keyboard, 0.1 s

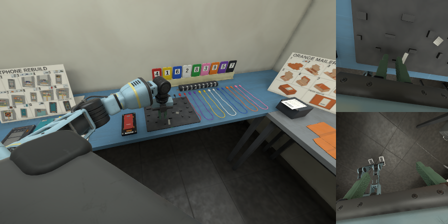R 458 239 -44, 0 100 0, 88 0 -48, 110. L -32 509 505, 0 100 -1, 98 0 18, 19. Base. Head 29 43. Camera 1380, 0 68 73, 100 0 0

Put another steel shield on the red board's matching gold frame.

L> d10 f7 e2
